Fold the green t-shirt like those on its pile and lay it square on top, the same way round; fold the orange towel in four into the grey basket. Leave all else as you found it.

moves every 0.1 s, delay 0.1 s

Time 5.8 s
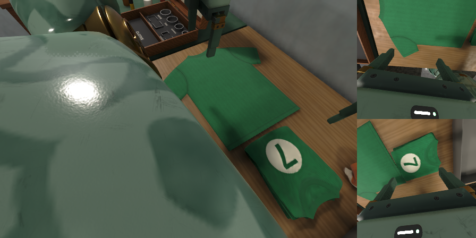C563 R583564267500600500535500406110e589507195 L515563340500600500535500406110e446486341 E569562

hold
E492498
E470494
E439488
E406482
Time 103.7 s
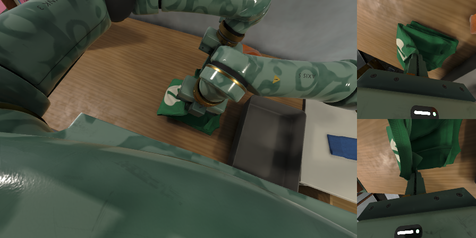C570 R510602296474594520589531468003e597556276 L522602327463592488589532467002e473541325 E520569

R512512496503501508500 L513512496504501507500
R512512496503500507500 L512512495503501506500
R511513496503500506500 L511512495503500505500
R511513496503500505500 L511513496503500505500
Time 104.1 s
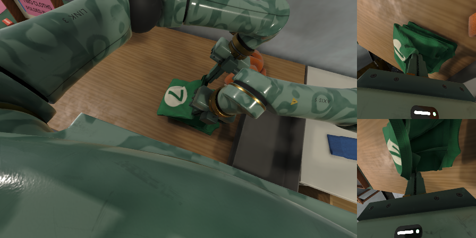C570 R515607295464590525585542469003e606563265 L528607325453588492585542469002e485544319 E520569

R511513496503500505500 L511513496503501505500
R510512497503501505500 L510512496503501505500
R509511496502501505500 L509511496502500504500
R507509497501500503500 L507509497502500503500
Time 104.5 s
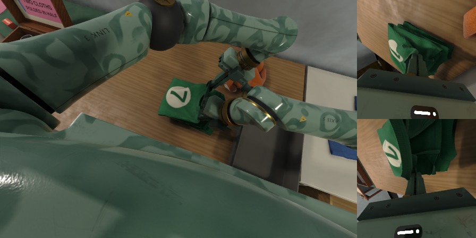C570 R520613294458586529581550470003e612568255 L532613324446584495581550470002e495548311 E520569

R504506498501500502500 L504506498502500502500
R502503499 L502503499
Re501504495
hold
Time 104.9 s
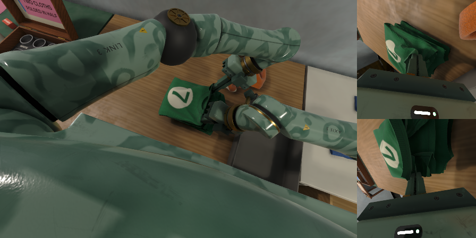C570 R522615293455584530580553470003e614569251 L534615323444583497580553471002e498550307 E520569

hold
hold
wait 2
B500495500
B500485500
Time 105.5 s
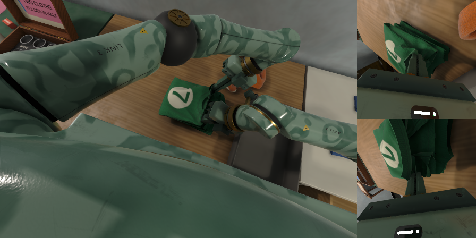C570 R522615293455584530580553470003e614570251 L534615323444583497580553471002e498550307 E520569

B500479500
B500481500
hold
hold
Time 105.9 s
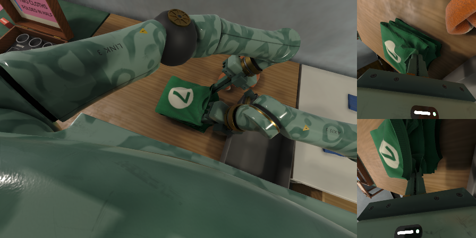C570 R521615293455584530579553470003e613570252 L534615323444583497580553471002e497550308 E520569

hold
hold
hold
hold
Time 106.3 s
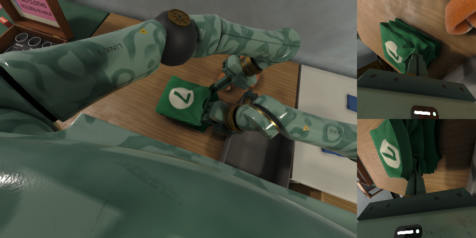C570 R521615293455584530580553470003e614570251 L534615323444583497580553471002e497550307 E520569

hold
hold
hold
R500500499 L500500500
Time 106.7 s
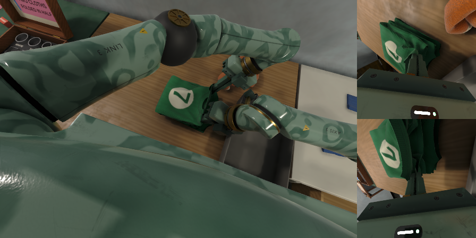C570 R522615293455584530580553470003e614570251 L534615323444583497580553471002e498550307 E520569

R501504499501500503500 L501504500500500501500
R502508498502500505500 L502508499500500502500
R502507498502500504500 L502506499
hold
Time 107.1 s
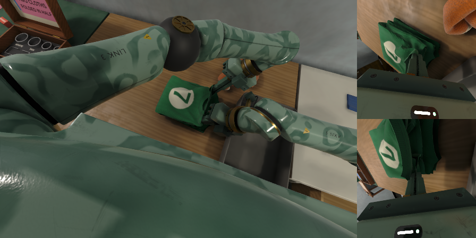C570 R522618293451582531577557471003e615572247 L535618323443582497579554471002e500552303 E520569

hold
hold
hold
R500500499 L500500499
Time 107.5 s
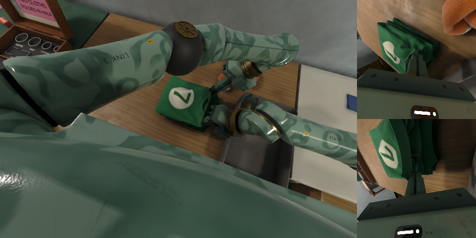C570 R522618293451581532577557472003e615572247 L535618323443582497579554471002e500552303 E520569

R500501499500500500506 L500501500500500500506
L500501500
R501501499500500500505 L501501499500501499508
R502501499 L502500499
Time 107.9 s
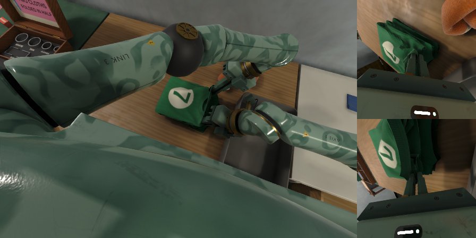C570 R522618292451581532577557472012e615572246 L535618323443582497579554471012e500552303 E520569

R502501499 L502500499500500498500
R503500498499499499500 L503500498499500497500
R504499498499499498503 L504499498499500496500
R506498497499500497500 L507498497498500494500
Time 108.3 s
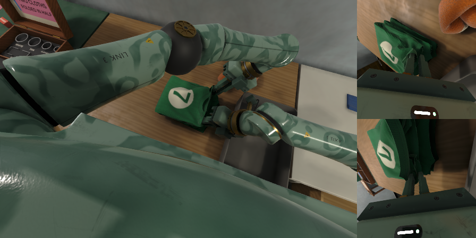C570 R524619292451582530578556472015e616571246 L536619323446584497581551470012e499552305 E520569

R510497496498500496500 L511497495497500493503
R513495495498500495500 L514496494497500492500
R515494494498500494500 L514495494497500492500
R515494494498500494500 L512494495497500492500
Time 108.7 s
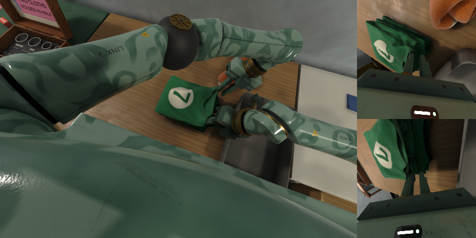C570 R528617290457586529581551470015e619567246 L541617321455589493585541468015e498550307 E520569

R514493495497500494503 L511493497498500492503
R514490495495500492500 L509491499498500492500
R513487496494499489505 L506488500498500492505
R512483497493499488500 L506484501499500492500
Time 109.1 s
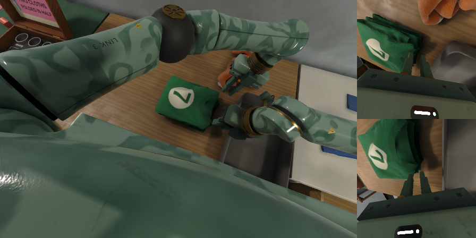C570 R535614288466591524586540468023e620560250 L546614320466593490590529467023e494548311 E520569

R512480497493499488504 L505481503500501492504
R512479497493499489500 L505481503499501493500
R511480497494499491503 L504482503499500494503
R508483498495500493500 L503485502499500495500
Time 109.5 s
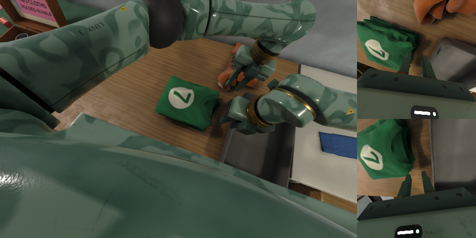C570 R540605287482597514592522466030e619550257 L548606321476597490592519465030e490544316 E520569

R505488499497500494500 L501489502500500497500
R502493499 L501494501500500498500
R501497499499500499500
hold
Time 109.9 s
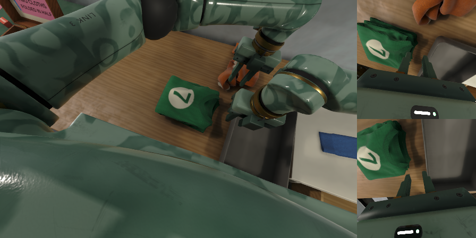C570 R542601286489599510593514466030e618546260 L549602322481598489593514465030e488542317 E520569

R500500500
hold
hold
R507498499 L499497504502500498509
R515496498499500499503 L497495508505501496528
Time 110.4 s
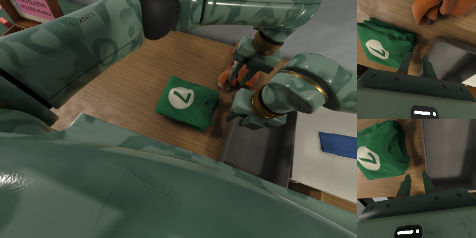C570 R543601286489599509593514466030e619546259 L549602322481598490593514465030e487542318 E520569

R524494497498500497500 L496492512508501494500
R531493496497499496504 L495491517511501492523
R537491494496500496500 L495489521513501490500
R541490494496500496500 L494488523514501490519
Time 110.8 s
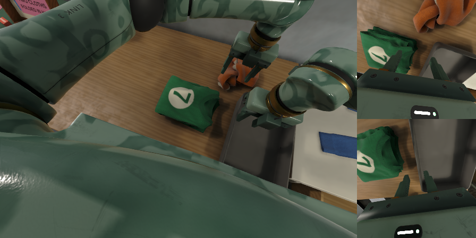C570 R554598285493600506594509466037e625540250 L547599328491600503593509466081e478540323 E520569

R538491494497500496500 L494489521513501490500
R534492495497500496503 L495490518511501491510
R527494496497500496500 L496492515509500493500
R519495497498500497500 L497494511506500495500
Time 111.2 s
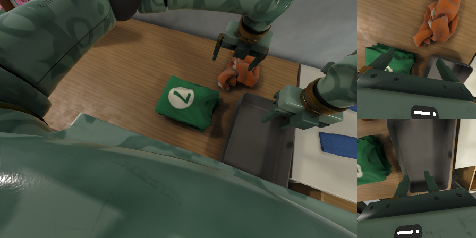C570 R570594283498600502594503465040e631535239 L545594337506597522594502465110e469539327 E520569

R510497499 L498497505503500497500
R503499499 L499499501501500499500
hold
hold
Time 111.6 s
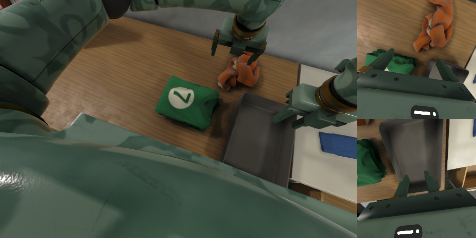C570 R574594282500600500594501466040e631534238 L544593339510596526594500465110e467539328 E520569

L501505501500500501491
L502511504499500501475
L503518506498500501500
L504523508497500501486
